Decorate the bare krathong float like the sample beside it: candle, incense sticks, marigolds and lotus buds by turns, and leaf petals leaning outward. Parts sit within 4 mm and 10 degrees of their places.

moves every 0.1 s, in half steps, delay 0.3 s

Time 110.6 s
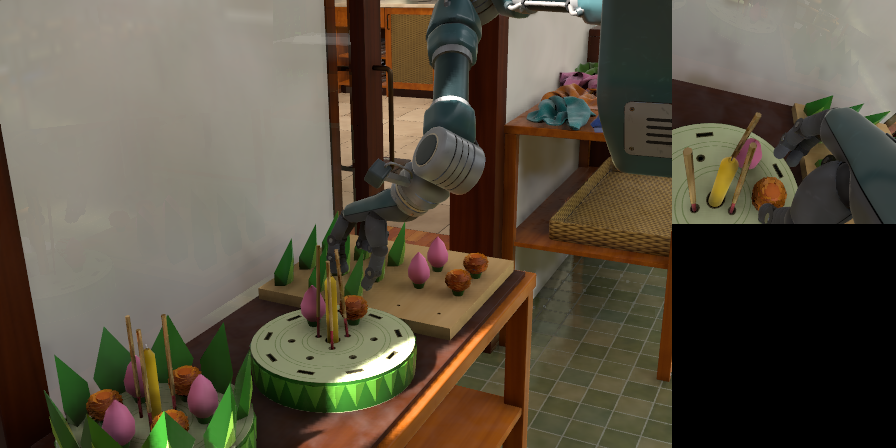C519 R502611522476597492437491577044t515517624i524576625m506576625r491540566l479539559e549518570

R501500497
hold
hold
R504472504500504500500i500501500
R511450517500514500500
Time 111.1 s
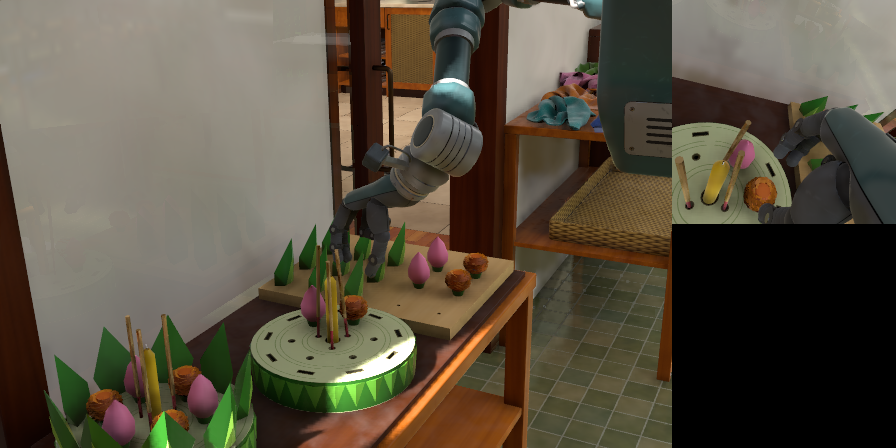C519 R503609523478597491437493577044t515517624i524576625m506576625r491540566l479539559e550516570

R531466549501540497500
R552498583497568495500e534506528
R562518603496582493500e542520535
R562524608497584495500e547526537
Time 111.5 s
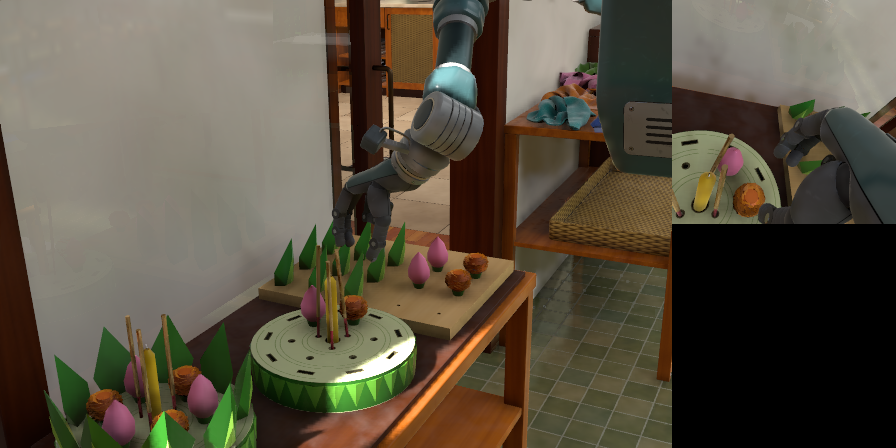C519 R505603528478597494448493585045t515517624i524577625m506576625r491540566l479539559e554512573

R563526605496584496500e554528538
R562526603496582496500
R558534594496576497500
R549544581496564497500
